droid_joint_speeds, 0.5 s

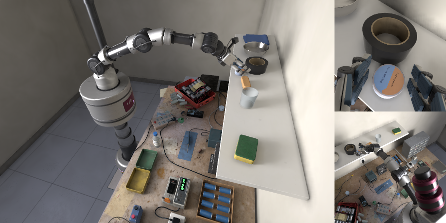R joints -3 60 38 -150 -40 -41, 853 122 627, 67 36 -65, 47 -88 0, 74. Torso joints 328. Camera 780 -834 1179, -27 67 -69, 95 31 -8

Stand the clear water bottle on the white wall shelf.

[0.04, -0.30, 0.51, 0.18, 0.15, -0.24, 0.38, 0.000]
